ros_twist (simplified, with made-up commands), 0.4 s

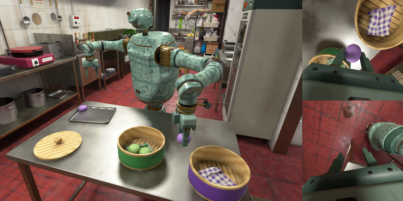R 385 -302 144, 0 0 -100, -96 26 0, 60. L 342 662 137, -1 -1 -100, 49 87 -1, 46. Base. Camera 763 1057 554, -51 -75 -42, -83 56 1

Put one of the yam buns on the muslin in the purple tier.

right_twist: {linear: {x: 0.000, y: 0.000, z: 0.000}, angular: {x: 0.00, y: 0.00, z: 0.00}}
right_gripper: {position: 0.060}
left_twist: {linear: {x: 0.000, y: 0.000, z: 0.000}, angular: {x: 0.00, y: 0.00, z: 0.00}}
left_gripper: {position: 0.045}
cmd_vel: {linear: {x: -0.013, y: 0.031}, angular: {z: -0.005}}
